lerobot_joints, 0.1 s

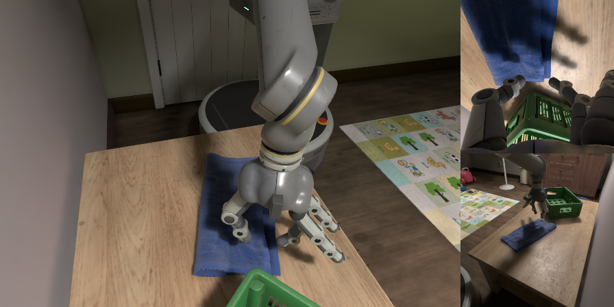R joints -59 74 17 44 -39 69 -98, 388 703 80, 5 8 -100, -88 47 -1, 46, tips 0 -36 176, 30 125 157, 0 33 178, -30 122 160. Torso joints 472. Camera 561 939 534, -29 -68 -67, -93 37 3
{"j1.pos": -59.1, "j2.pos": 74.3, "j3.pos": 16.8, "j4.pos": 43.9, "j5.pos": -38.8, "j6.pos": 68.8, "j7.pos": -98.0, "grip.pos": 30, "thumb_x.pos": 0.0, "thumb_y.pos": -36.0, "thumb_z.pos": 176.0, "index_x.pos": 30.3, "index_y.pos": 124.8, "index_z.pos": 156.9, "middle_x.pos": 0.0, "middle_y.pos": 33.5, "middle_z.pos": 177.9, "ring_x.pos": -30.3, "ring_y.pos": 121.9, "ring_z.pos": 159.5, "t1.pos": 472.2}

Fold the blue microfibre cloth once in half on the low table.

{"j1.pos": -59.9, "j2.pos": 79.6, "j3.pos": 16.8, "j4.pos": 37.2, "j5.pos": -39.3, "j6.pos": 69.4, "j7.pos": -100.7, "grip.pos": 31, "thumb_x.pos": 0.0, "thumb_y.pos": -36.9, "thumb_z.pos": 175.4, "index_x.pos": 30.3, "index_y.pos": 124.7, "index_z.pos": 157.0, "middle_x.pos": 0.0, "middle_y.pos": 33.5, "middle_z.pos": 177.9, "ring_x.pos": -30.3, "ring_y.pos": 126.1, "ring_z.pos": 155.3, "t1.pos": 472.3}
